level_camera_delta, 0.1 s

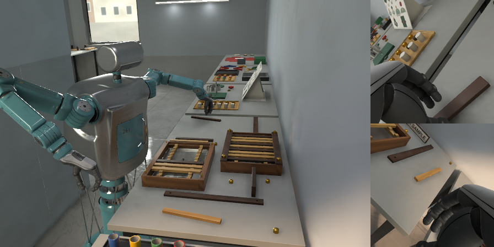R -352 547 959, 1 100 0, 99 -1 -13, 25, tips 15 27 124, 24 67 125, 6 67 125. L 130 627 2034, 0 100 0, -50 0 -87, 25, tips 15 -27 124, 24 -67 125, 7 -67 125. Base. Camera 686, -1 33 95, 100 4 0

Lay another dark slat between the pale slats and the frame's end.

R500500500t500500500m500500500 L500499505501501500499t500499500i500501500m500500500 B500500500
